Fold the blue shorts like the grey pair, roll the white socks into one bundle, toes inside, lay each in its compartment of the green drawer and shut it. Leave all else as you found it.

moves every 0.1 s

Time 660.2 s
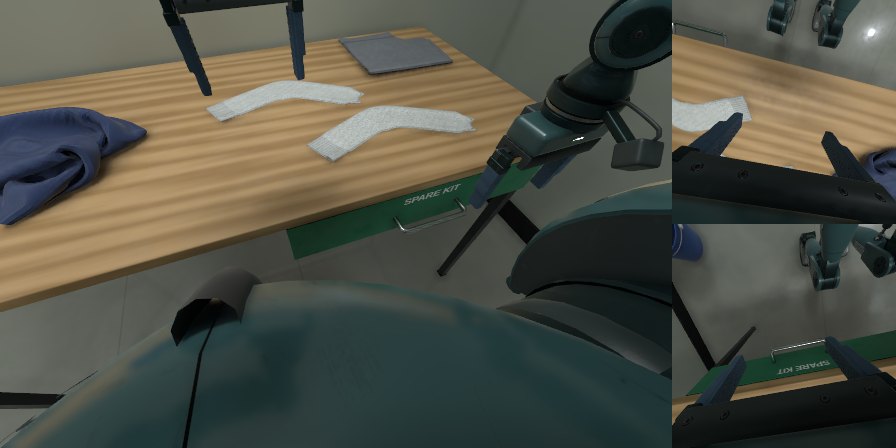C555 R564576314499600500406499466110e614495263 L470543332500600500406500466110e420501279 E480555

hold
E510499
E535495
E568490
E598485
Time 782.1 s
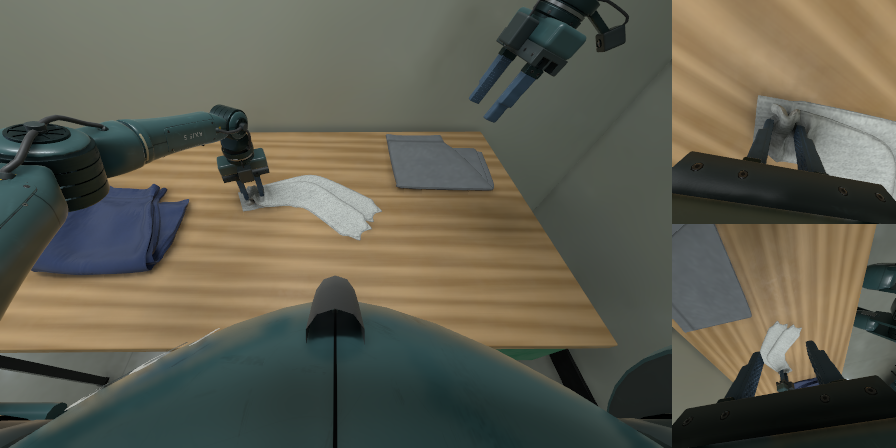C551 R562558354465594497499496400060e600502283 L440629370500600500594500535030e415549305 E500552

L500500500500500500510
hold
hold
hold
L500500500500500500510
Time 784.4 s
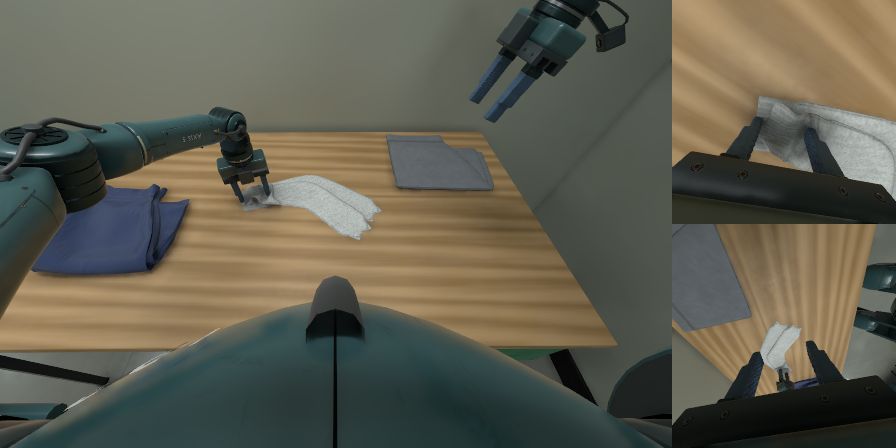C551 R562557354465594497499496400060e601502283 L440629371502600501594498535060e414549304 E500552

hold
hold
hold
L500502499500500500494
hold
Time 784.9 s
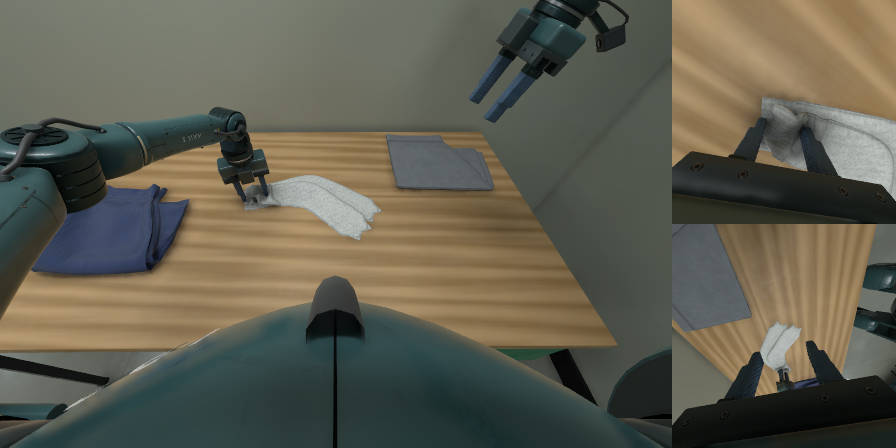C551 R562558354465594497499496400060e600502283 L440629371502600501594498535049e414550304 E500552

hold
hold
L499503500499500500495
hold
hold
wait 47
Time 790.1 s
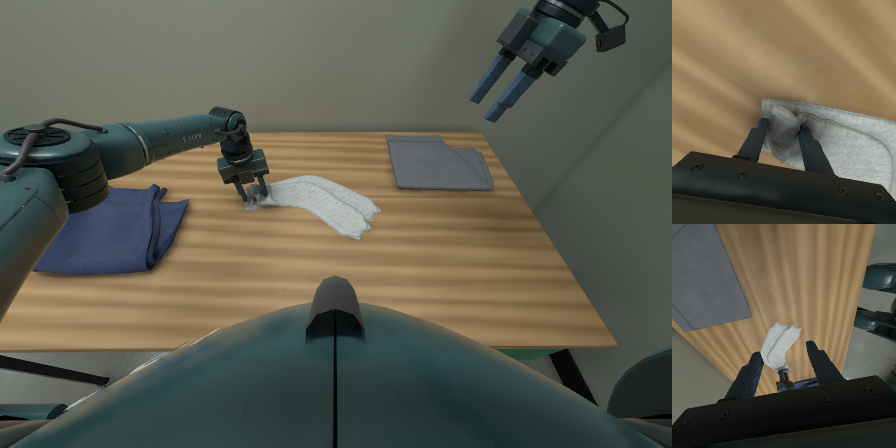C551 R562557354465594497499496400060e600502283 L440629371502600500594498535044e415550305 E500552

L499502499500500500494
hold
hold
hold
L499503500500500501494
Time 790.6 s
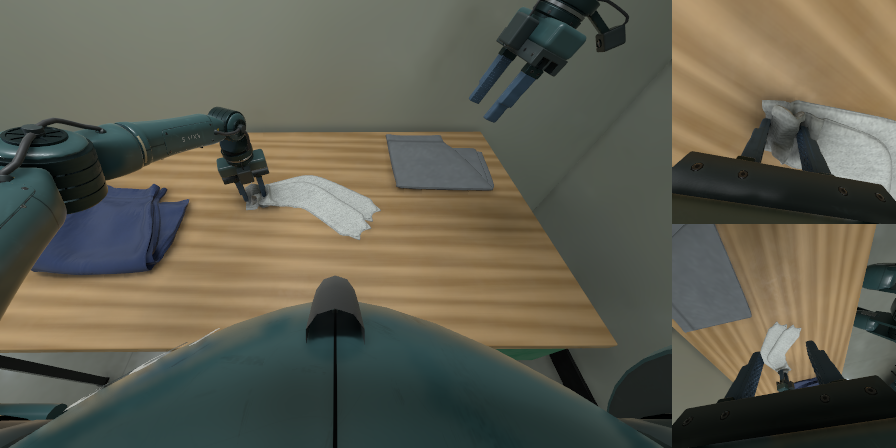C551 R562557354465594497499496400060e600502283 L440629371502600501594498535038e414550304 E500552

hold
hold
hold
L499502500500500500495
hold
hold
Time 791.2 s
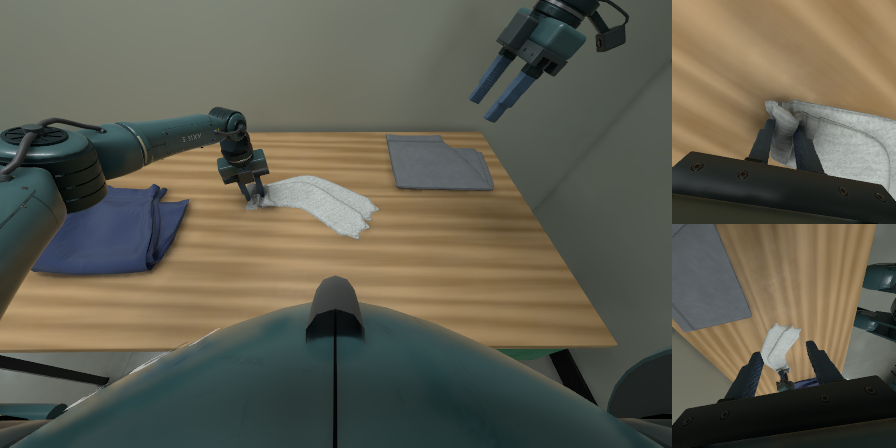C551 R562557354465594497499496400060e600502283 L440629371502600501594498535028e414550304 E500552

hold
L499503499500499500494
hold
hold
hold
L499503500499500500494
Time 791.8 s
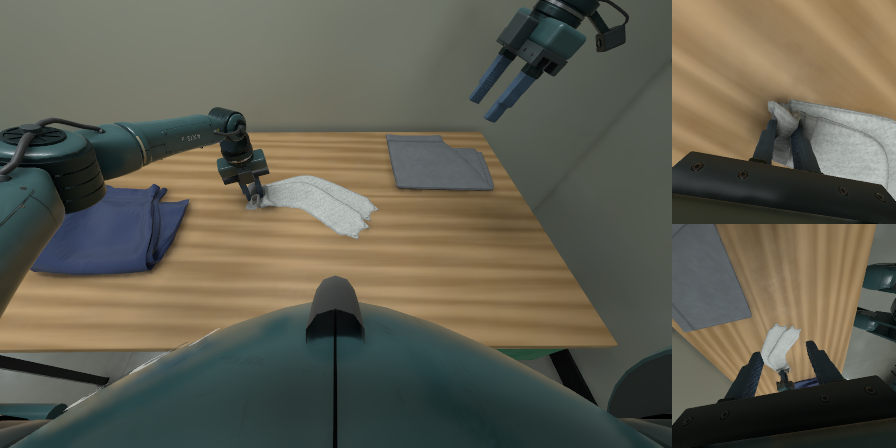C551 R562557354465594497499496400060e600502283 L440629371502600501593497535022e414549304 E500552

hold
hold
hold
L499503499500500501494
hold
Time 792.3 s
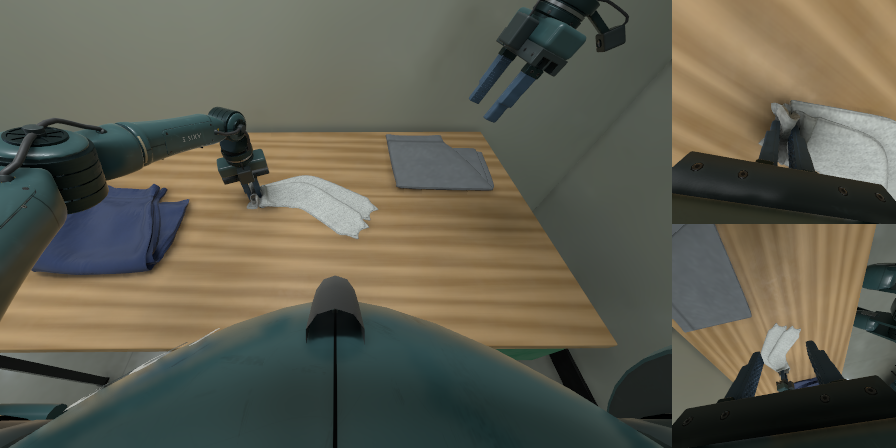C551 R562557354465594497499496400060e600502283 L440629371502600501594498535012e414550304 E500552

hold
hold
L499503500500500500496
hold
hold
hold
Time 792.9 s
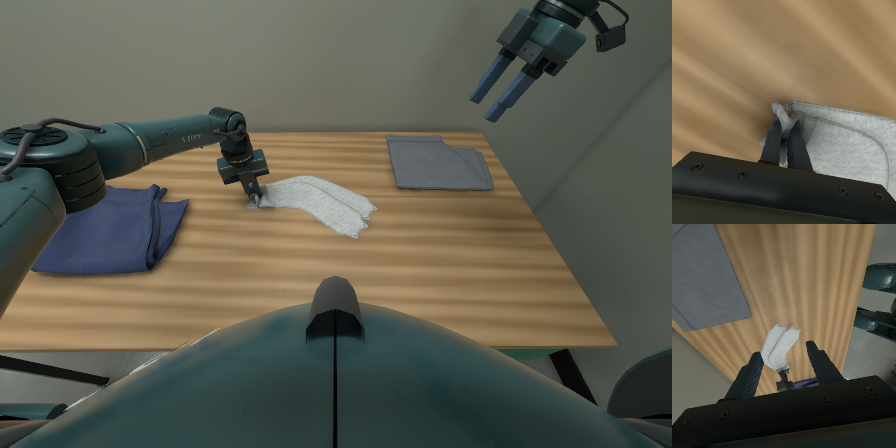C551 R562557354465594497499496400060e600502283 L440629371502600501594498535010e414550304 E500552

L499503500499500500495
hold
hold
hold
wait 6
L501494499
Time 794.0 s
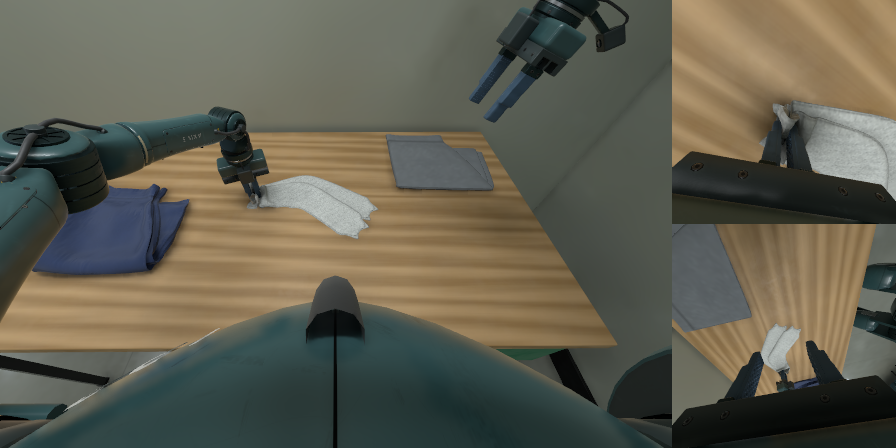C551 R562557354465594497499496400060e600502283 L440629371502600500594498535009e414550304 E500552

L503486499500500501500
L505477499
L506472498500500501500
L507470498
L506471499499500501500
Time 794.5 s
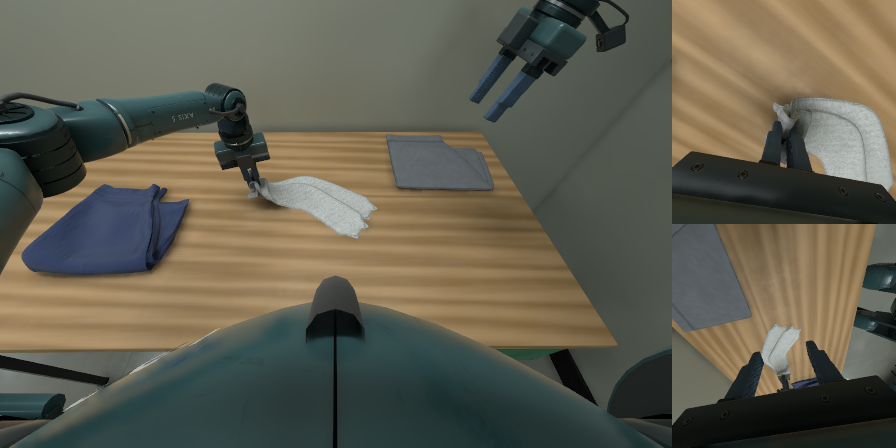C551 R562557354465594497499496400060e601502283 L443616370501600501594499535009e412543304 E500552

L505476499e501483501
L504482499e501487501
L502490499
hold
hold
hold
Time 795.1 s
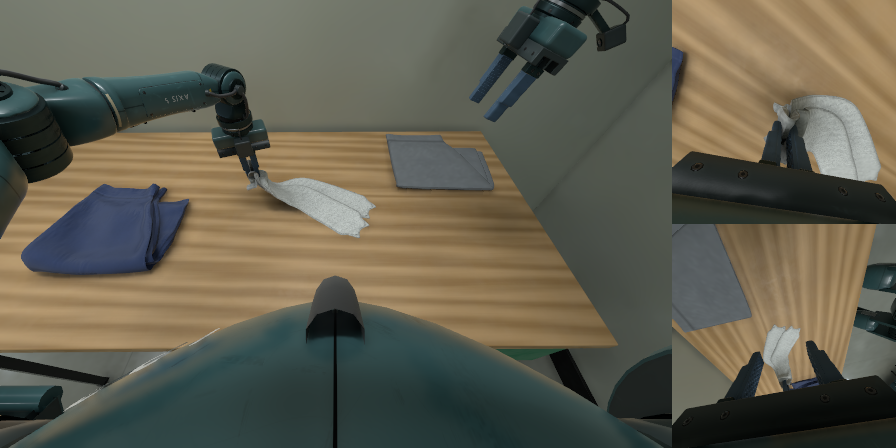C551 R562557354465594497499496400060e600502283 L445609369500600500594500535009e412537304 E500552

hold
hold
R498502500499503500500 L503495500501498500500
R496503501499506501503 L507488500501497500500
R494504501498509502500 L509483499501497499500
R493505501498512502504 L511482498502497498500
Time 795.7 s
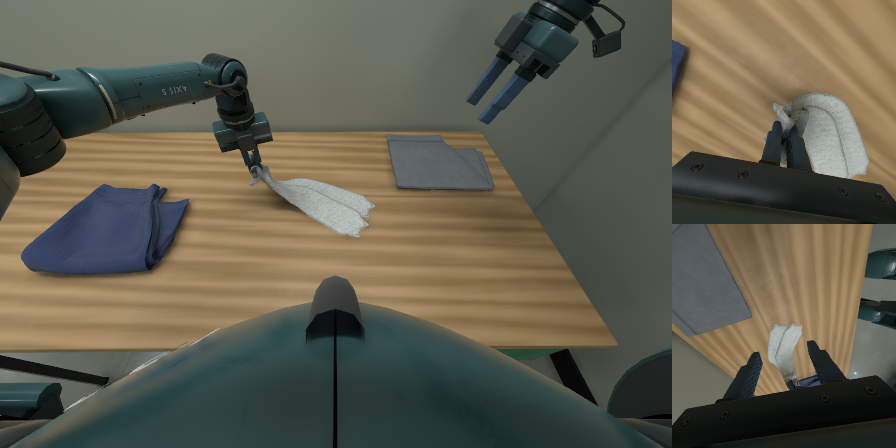C551 R560559354463593498489494401064e600502283 L448604369501600502592498538009e411535304 E500552

R491506501497514502500 L511480498502496498500
R490506500497514502500e505506500 L513477499502495498500
R490506500496514502500 L514476499502494498500
R491506501496515503504 L515475498502494498500
R490506500496515503500 L515474497502495498500
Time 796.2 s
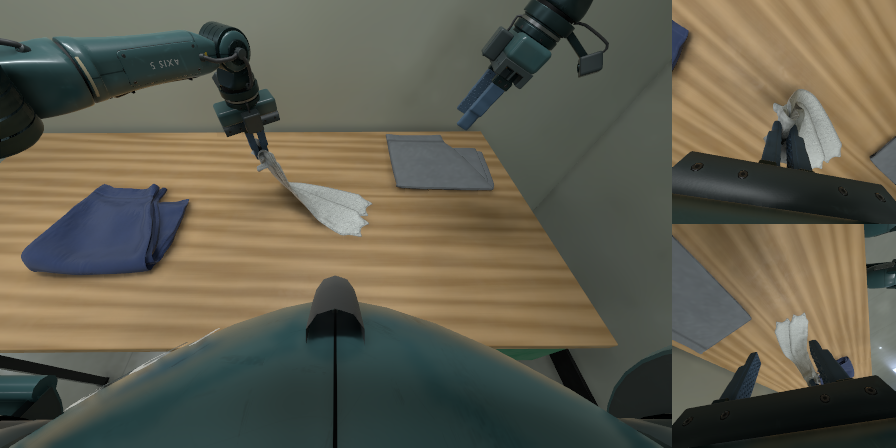C551 R554562355459591503463486408068e602504283 L455591368505600506588493547009e411529304 E500552

R490506500496514503500 L515472498503494498500
R490506500496514503500 L516472498503494498500
R490506500495515504503 L516471498503494497500
R491505500495515504500 L515471498503494497500
R491505499495514504500 L514471498503494497500
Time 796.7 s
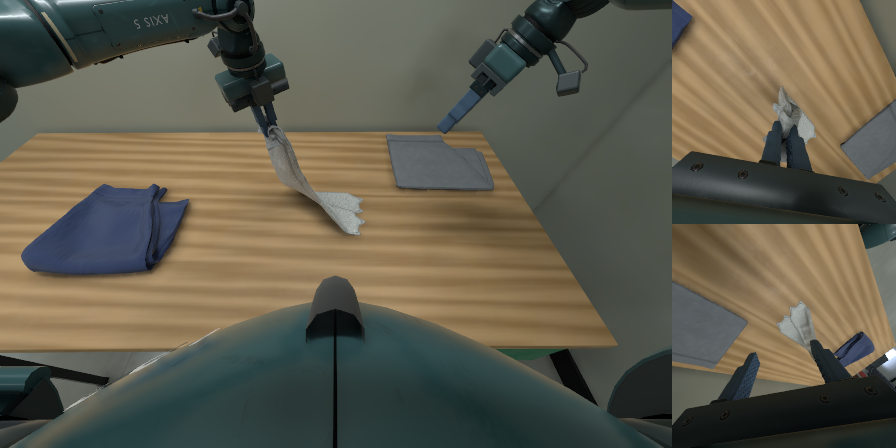C551 R549565355455589507441476423071e602504283 L463576367508599513582486555009e411522303 E500552

R490505499495514504500e503503499 L514472497502494498500
R490505499495514504504 L512473498502494498500
R491505499495515504500 L511473498503494498500
R491505498494515504500e503502499 L510473497503494497500
R491504498494514504500 L510474497502495497500
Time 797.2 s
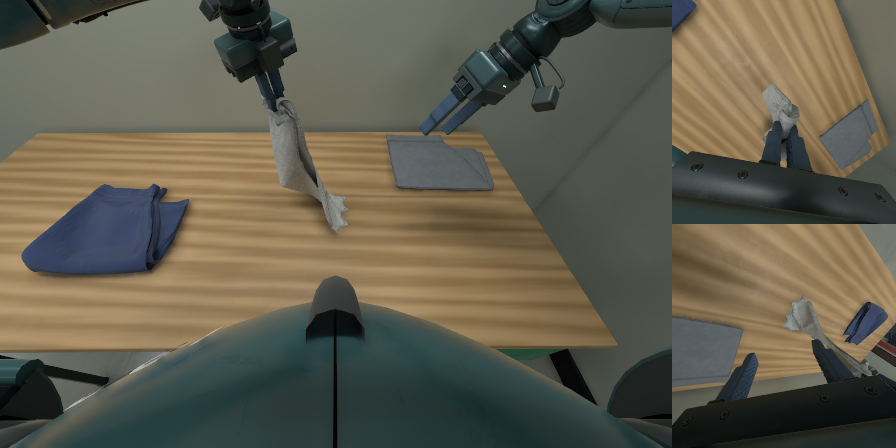C551 R544568354450586511425463445075e603505282 L469561366511598518575480563009e413515301 E500552

R491505498494514504503 L510475497502495497500
R491505498494514505500 L509474497502495497500
R491504498494514505500e503503499 L509472496503495496500
R491503498494514505500 L509471497503495496500
R491504497493514505504 L509471496502495496500
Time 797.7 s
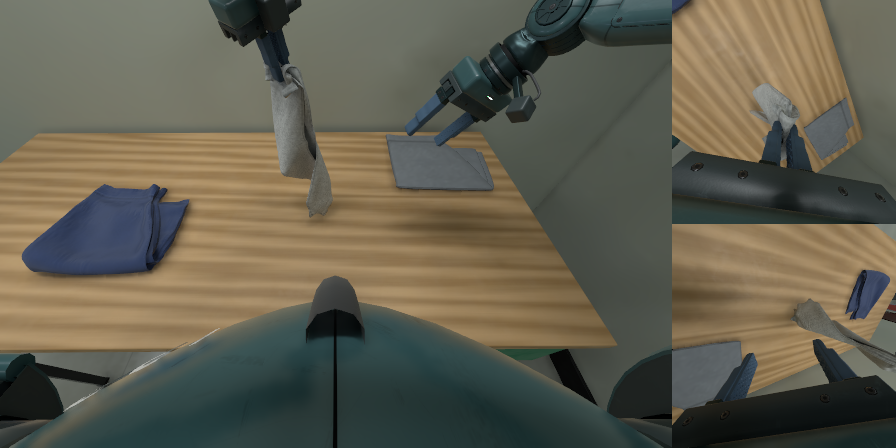C551 R539570353446583515418451471082e604505282 L474547364515596524568473568009e414509300 E500552

R491504497493514505500e502503499 L508470496502495496500
R491504497493514506500e504507500 L508470496503495496500
R492504497493514506500e504505499 L509470496503495496500
R492503497492514506503 L509470495503495496500
R492503497492513505500 L508471495502495497500
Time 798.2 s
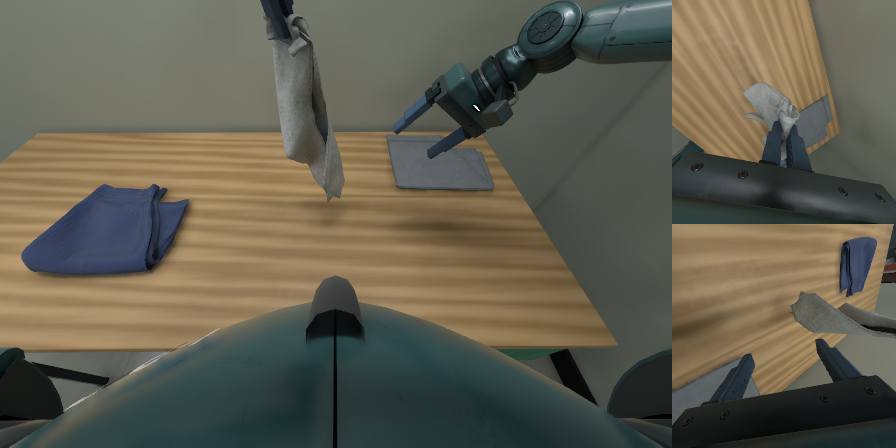C551 R535572351442579518419441497085e605506281 L478532362519594530561465572009e416502297 E500552

R492503497492513505500 L507472496502495497500
R492503497492514506500e502501499 L507473496503495496500
R492503496492514506504e504505499 L506473496503495496500
R492503496492513506500 L506474496502496497500
R492502496492513507500 L506476496502496497500
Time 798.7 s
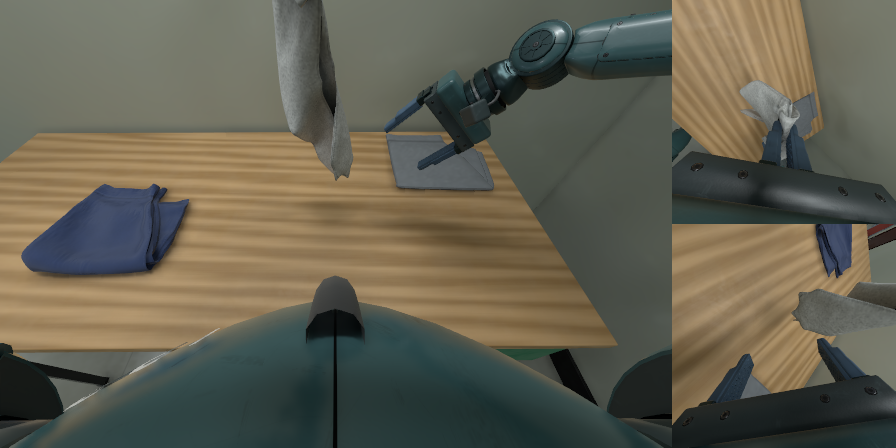C551 R530574350438575522431434529089e606507281 L482516359521591536552458575009e419496294 E500552

R493502496491513507500e502501499 L506478496502496497500
R493503496491513506503e503504499 L505480496502496497500
R493503496491513506500 L505482497502497498500
R493502496491514507500 L504484498501497498500
R493502496491513507500e502500499 L503486498
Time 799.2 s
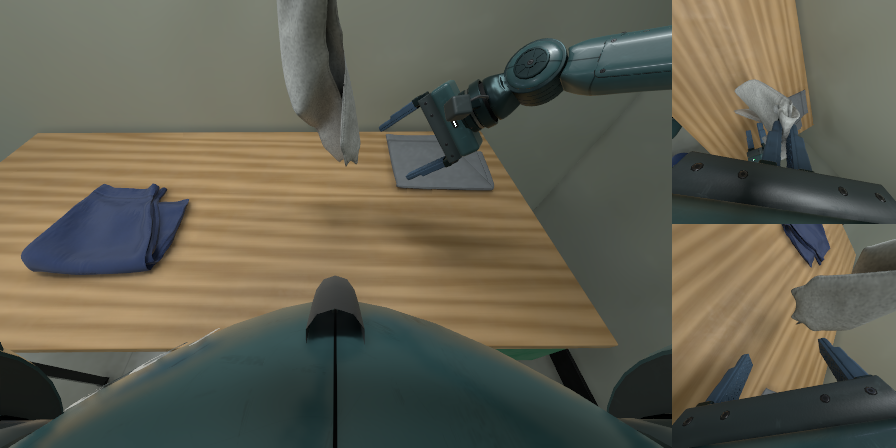C551 R526575347434571526450433555092e607507280 L485506358523589540545454577009e423491292 E500552

R494502496491513507504e503503499 L502489498501498499500
R494502496490513507500e502502499 L502494499
R494502495490513507500e501501499
R493501495490512507500e501500499
R494502495490513507503e502501499
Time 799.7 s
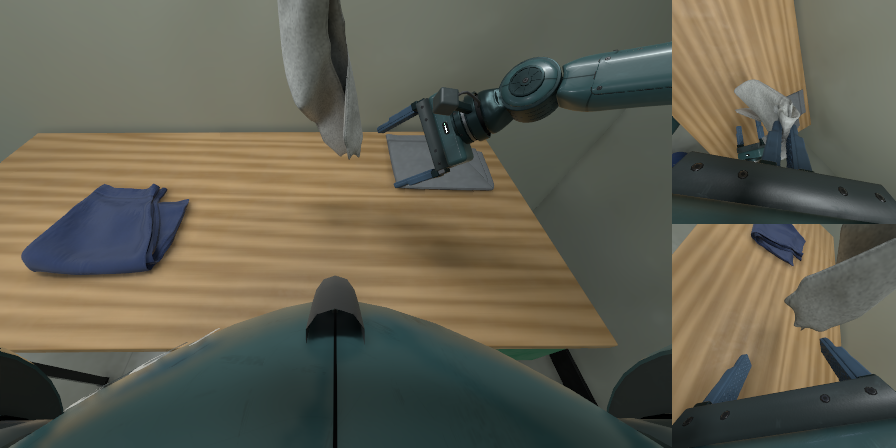C551 R523576345431567529475440576099e608508280 L485504357523588541544453577009e424490291 E500552

R495502495490513507500e502502499
R495502495490512508500e502502499
R495501495489512508500e501501499
R495501495489513507504e501500499
R495501495490512507500
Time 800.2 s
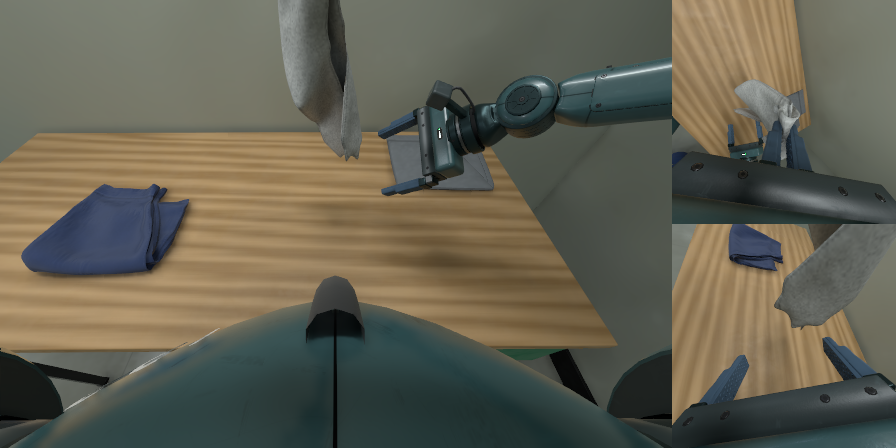C551 R520577342430563533502455589103e608509279 L485504357523588541544453577009e424490291 E500552

R496501495490512508500
R496501495489512508500e501501499
R496501495489512508503e501501499
R496501494489512508500e501500499
R496500495489512508500e500498499
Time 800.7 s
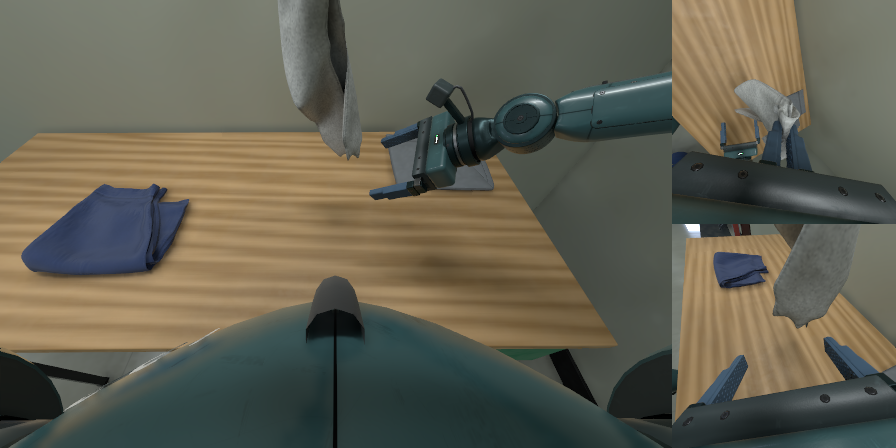C551 R518577339428559537528476593106e609508279 L485504357523588541544453577009e424490291 E500552

R496500495489512509500e499499500
R497501495489512508503e499497500
R497501494490510507500e498496500
R497500495492508506500
R498501497494506505500
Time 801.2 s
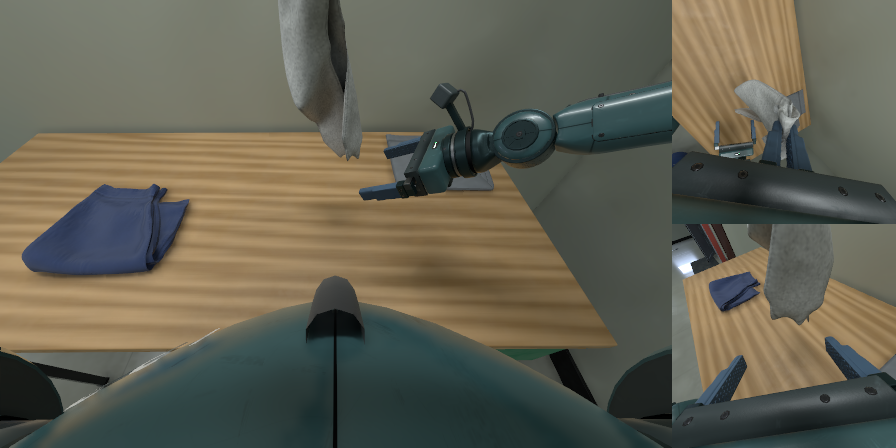C551 R516577337427555541547497588109e608507279 L485504358523588541544453577009e424490291 E500552

R499500499496505503500
R500500499498502502500
hold
R500501500500500500500
R500500500
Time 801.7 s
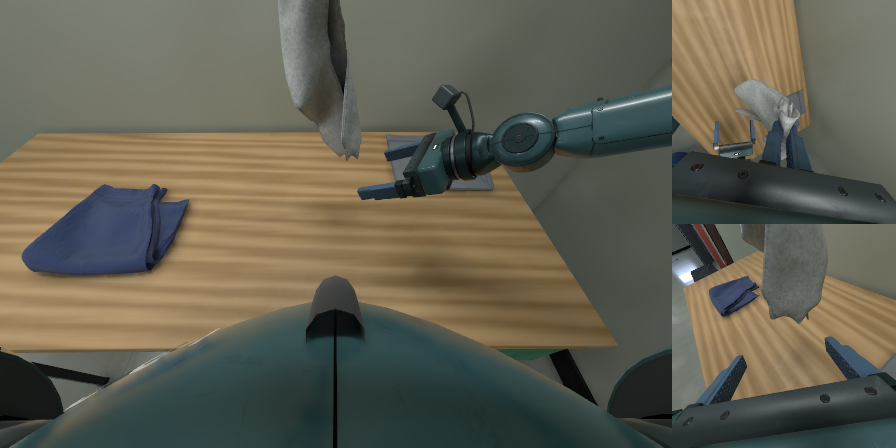C551 R516578337427555541550501587109e608507279 L485504357523588541544453577009e424490291 E500552

hold
hold
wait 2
E500497
E497479
E491450
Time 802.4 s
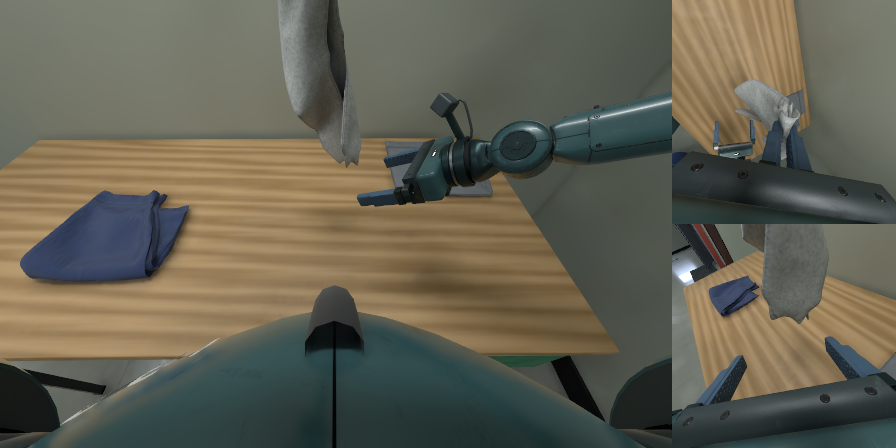C550 R515578336427555541549501587109e608507279 L485504357523588541544453577009e423490291 E500550

E485423
E483413
E486427
hold
hold
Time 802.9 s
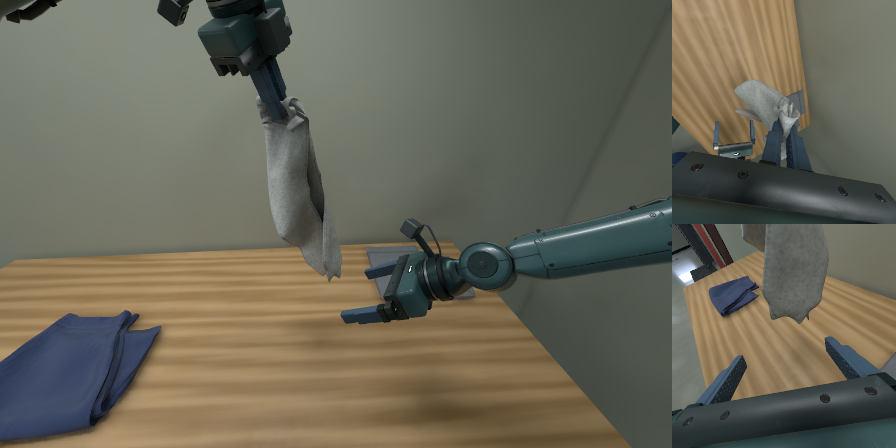C528 R507588334424555536543501590109e604517283 L476514353520588542538453580009e419500283 E496528

hold
hold
hold
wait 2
L501506500
L501513500499500500500
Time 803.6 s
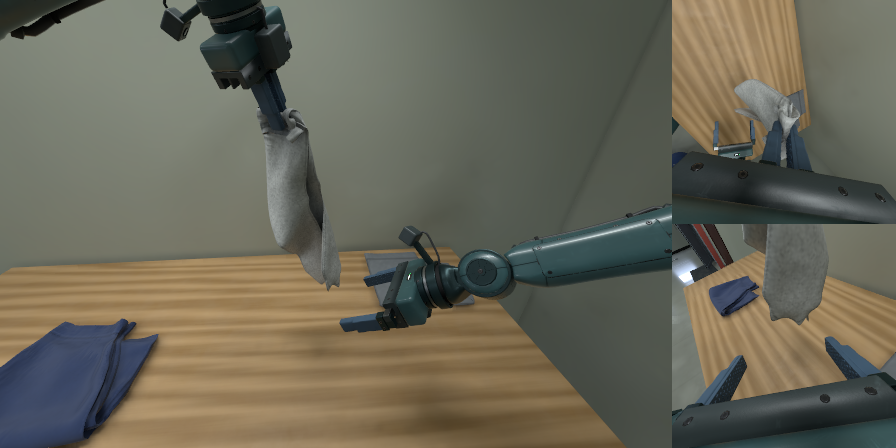C527 R507588334424555536543500590109e604517284 L476516353520588542538453580009e418501282 E495528

L501519499498500500500
L502521499498499500500
L502523499498499501500e495504501
L502525499497500501500
L503526498497500501500
